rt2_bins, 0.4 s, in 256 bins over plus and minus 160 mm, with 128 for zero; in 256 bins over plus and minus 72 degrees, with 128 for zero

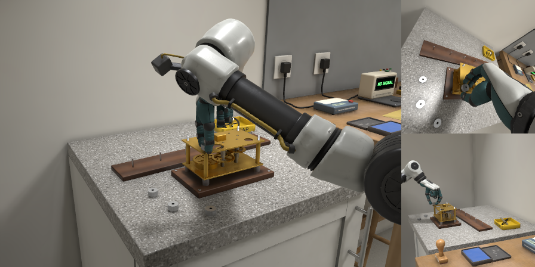R 508 -290 977, -1 0 -100, 57 -82 -1, 21, tips 15 28 124, 24 64 126, 5 63 125, -11 43 56, -22 42 51. Base. Camera 200 306 1227, 45 -83 -32, -88 -48 0

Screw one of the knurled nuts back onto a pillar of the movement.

0 129 128 128 128 128 207 198 128 129 128 128 128 128 129 129 128 128 126 134 128 126 132 128 128 128
